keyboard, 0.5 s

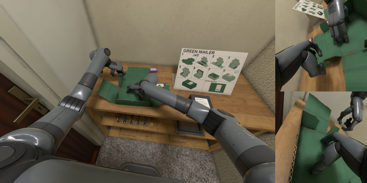R -24 600 473, -2 100 3, -82 -3 58, 96, tips 17 -13 122, 29 106 123, 6 106 124, -18 107 121. L -148 532 607, -4 99 17, -98 0 -22, 11, tips 17 -27 107, 26 -65 108, 6 -44 75, -13 -40 66. Base. Head 8 50. Camera 616, 0 77 64, 100 0 0

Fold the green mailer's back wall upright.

R> f4 middle 0 3 0 L> d1 z2 thumb 0 2 2 index 0 -5 2 middle 0 0 2 ring 0 0 1
